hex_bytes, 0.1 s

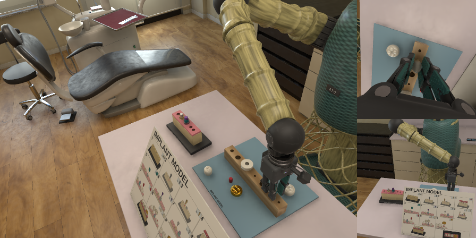R 204 701 431, 0 100 0, -90 0 -45, 20. Base. Camera 794, -8 66 74, 99 12 0

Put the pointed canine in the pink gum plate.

7FE7FE796800800800E27800800800
